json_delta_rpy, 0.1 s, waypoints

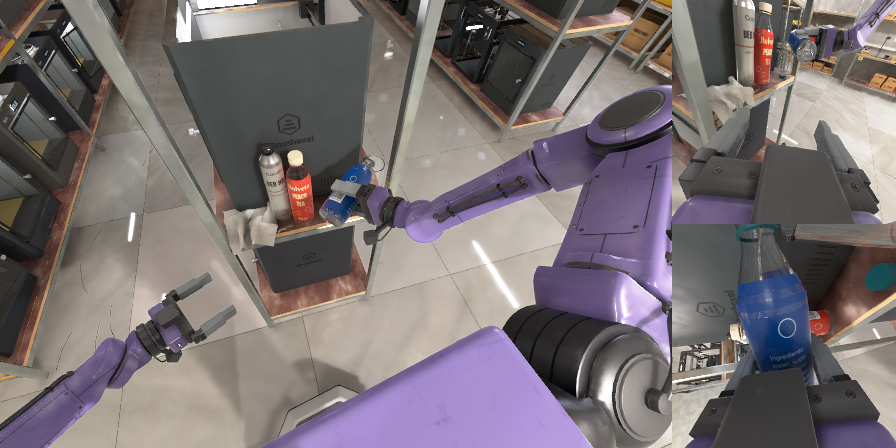R 542 -242 154, 83 49 -26, -12 -29 -95, 67. L 450 105 84, 33 -94 -14, -94 -33 0, 94. Camera 117 -31 700, 53 -24 -81, -41 -91 0

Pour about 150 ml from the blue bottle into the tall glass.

{"right": {"position": {"x": -0.3, "y": 0.5, "z": 3.1}, "rotation": {"roll": 0.3, "pitch": 0.1, "yaw": 0.0}, "grip": 0.64}, "left": {"position": {"x": 0.2, "y": 0.2, "z": 0.5}}}
